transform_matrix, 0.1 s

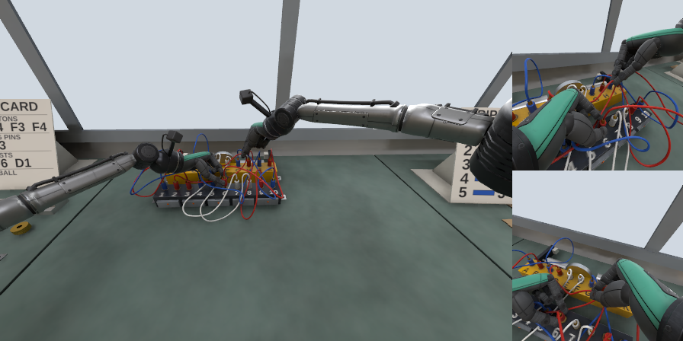R 696 8 141, 0 50 -87, 100 0 0, 0, tips 16 40 126, 17 49 125, 7 45 62, -10 43 56, -22 42 51. L 651 75 78, -16 -71 -69, -96 26 -4, 6, tips 15 -28 124, 17 -52 126, 6 -45 64, -10 -42 57, -22 -42 52. Base. Camera 191 -4 429, 81 -4 -58, -4 -100 1
right matrix: -0.002 1.000 0.000 0.696 0.869 0.002 0.495 0.008 0.495 0.001 -0.869 0.141; gripper: 0.000; thumb: 0.016 0.040 0.126; index: 0.017 0.049 0.125; middle: 0.007 0.045 0.062; ring: -0.010 0.043 0.056; little: -0.022 0.042 0.051
left matrix: -0.213 -0.964 -0.161 0.651 -0.657 0.263 -0.707 0.075 0.724 -0.044 -0.689 0.078; gripper: 0.006; thumb: 0.015 -0.028 0.124; index: 0.017 -0.052 0.126; middle: 0.006 -0.045 0.064; ring: -0.010 -0.042 0.057; little: -0.022 -0.042 0.052
base: 0.000 0.000 0.000

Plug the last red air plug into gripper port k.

right matrix: -0.002 1.000 -0.001 0.697 0.869 0.002 0.495 0.008 0.495 0.001 -0.869 0.141; thumb: 0.017 0.060 0.119; index: 0.020 0.034 0.118; middle: 0.007 0.045 0.063; ring: -0.010 0.044 0.055; little: -0.021 0.041 0.051
left matrix: -0.213 -0.963 -0.165 0.650 -0.656 0.267 -0.706 0.075 0.724 -0.042 -0.689 0.077; gripper: 0.000; thumb: 0.016 -0.044 0.120; index: 0.019 -0.037 0.120; middle: 0.006 -0.045 0.063; ring: -0.010 -0.043 0.056; little: -0.021 -0.042 0.052
